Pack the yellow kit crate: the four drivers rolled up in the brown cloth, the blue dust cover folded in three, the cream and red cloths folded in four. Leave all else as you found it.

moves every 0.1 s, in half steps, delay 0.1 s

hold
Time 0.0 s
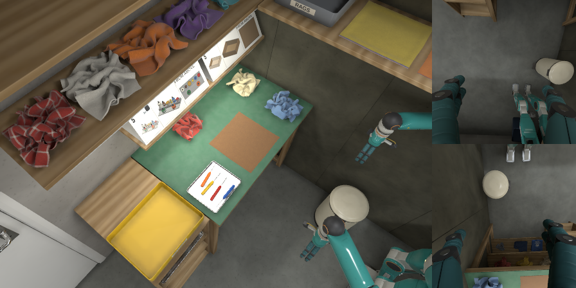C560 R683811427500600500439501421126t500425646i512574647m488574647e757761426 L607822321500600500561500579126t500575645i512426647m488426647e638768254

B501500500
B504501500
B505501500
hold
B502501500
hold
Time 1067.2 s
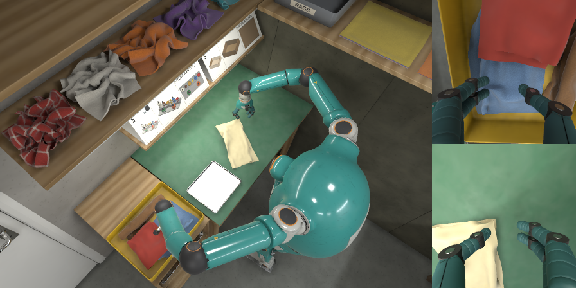C560 R545847500505600501596495528044t500469646i512530646m488530647e612763494 L456842342500600500421500561049t500534646i512467647m488467646e490741291

R504486495498514506500 L513444519501506498500
R504486491498518506500i500501500m500501500 L517452527501506498500
R505490489498524503500 L522468531500508500500
R503492490499528502500 L524482535500510500500
R501494488500528500500 L529490545500508500500e491488530
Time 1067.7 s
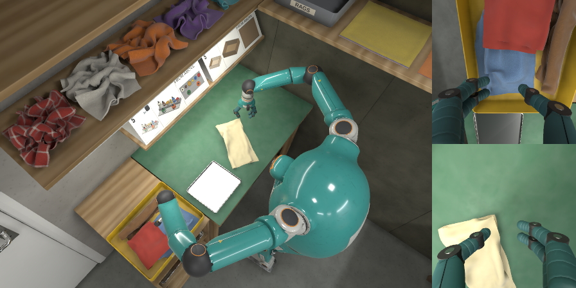C560 R546843497500600500599500513045t500468646i512530646m488530647e616761495 L460829348500600500424499565048t500533646i512468647m488468646e492737289

R501494486500526500500t500499500i500501500 L534494552500508500500
R502496484500524500500 L536494556500508500500
R502496484500522500500 L539494555500508500500
R502494484500522500500 L539494555500508500500
R502494484500520500500m500501500 L537496554500506500500t500499500m500501500
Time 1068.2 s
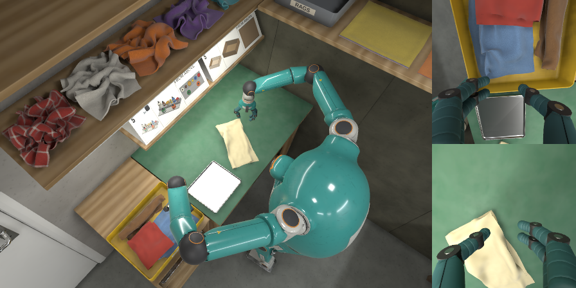C560 R547842494500600500599500488046t500468646i512531646m488531647e617759495 L469827362500600500430499571048t500533646i512468647m488468646e490734298

R501496486500520500500 L536498556500506500500
R501498486500520500500 L536496556501506498500e491490550
R502498484498520499500 L536496556501508498500
R503498482498520499500t500499500i500501500 L536498556500508500500
R502496484500520500500 L536496556500506500500
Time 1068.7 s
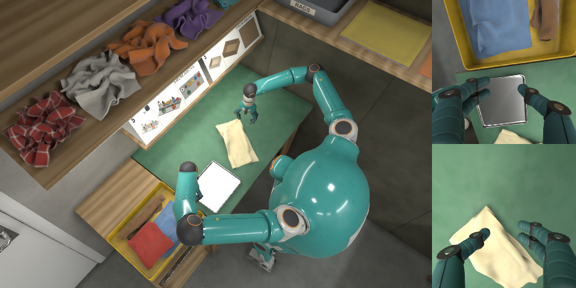C560 R547841489500600500595500469047t500468646i512531646m488531647e617759496 L480826377500600500435500576047t500532646i512468647m488469646e487733311

R502500484500520500500 L536498556500506500500i500501500
R503502482500522500500 L534502556500508500500
R503500482500524500500m500501500e497492498 L534502556500510500500
R503500482500522500500 L534504556500510500500
R503500482500522500500 L532506558500510500500
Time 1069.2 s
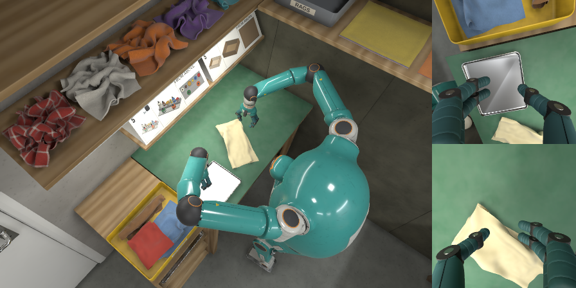C560 R548841485500600500587500450048t500467646i512532646m488531647e617758496 L489826392500600500440500580046t500532646i512469647m488469646e486733326

R504504481498522499500 L532512558501508498500
R503502482500522500500t500499500i500501500m500501500 L531510559501508498500t500499500i500501500m500501500e508506560
R501502481500522500500 L530510558500510500500
R504502481500520500500 L530510558502510501500
R504502481500520500500 L530512558502508501500
